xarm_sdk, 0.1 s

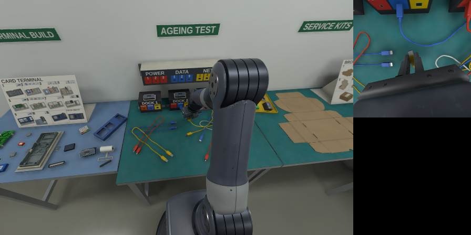R 569 15 55, 32 10 -94, 30 -95 0, 13. Base. Head -6 47. Camera 20 145 654, 68 -7 -73, -10 -99 0
arm.set_servo_cartesian([568.6, 14.5, 55.1, 179.9, -19.9, 17.4])
arm.set_gripper_position(104)
base.move(0.0, 0.0, 0.0)
head.move(-6.0, 47.0)

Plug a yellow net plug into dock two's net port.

arm.set_servo_cartesian([598.6, 6.7, 54.1, 179.8, -20.3, 5.1])
arm.set_gripper_position(3)
base.move(0.1, 0.0, 0.0)
